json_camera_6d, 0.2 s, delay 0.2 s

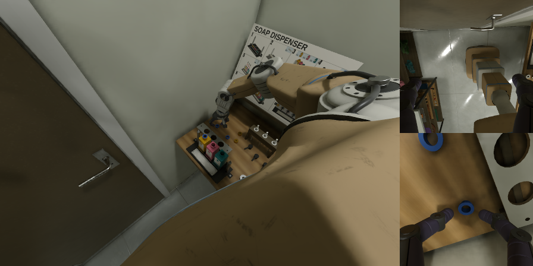R 110 -55 893, -4 40 92, -98 14 -10, 35, tips 0 -26 146, 0 25 146. L -419 39 178, 0 57 82, 77 -53 37, 126, tips 0 75 146, 0 -74 147. Base. Head -40 55. Camera 1583, 0 -57 -82
{"right": {"position": [0.110, -0.055, 0.893], "rotation": [0.170, 0.908, -0.384, -0.985, 0.142, -0.102], "gripper": 0.035, "thumb": [0.000, -0.026, 0.146], "index": [0.000, 0.025, 0.146]}, "left": {"position": [-0.419, 0.039, 0.178], "rotation": [-0.642, -0.628, 0.439, 0.767, -0.526, 0.369], "gripper": 0.126, "thumb": [0.000, 0.075, 0.146], "index": [0.000, -0.074, 0.147]}, "base": [0.000, 0.000, 0.000], "head": [-0.697, 0.959]}

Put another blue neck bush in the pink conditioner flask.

{"right": {"position": [0.109, -0.047, 0.907], "rotation": [0.170, 0.909, -0.380, -0.985, 0.142, -0.102], "gripper": 0.035, "thumb": [0.000, -0.026, 0.146], "index": [0.000, 0.025, 0.146]}, "left": {"position": [-0.419, 0.039, 0.178], "rotation": [-0.642, -0.628, 0.440, 0.767, -0.526, 0.368], "gripper": 0.126, "thumb": [0.000, 0.075, 0.146], "index": [0.000, -0.074, 0.147]}, "base": [0.000, 0.000, 0.000], "head": [-0.697, 0.959]}
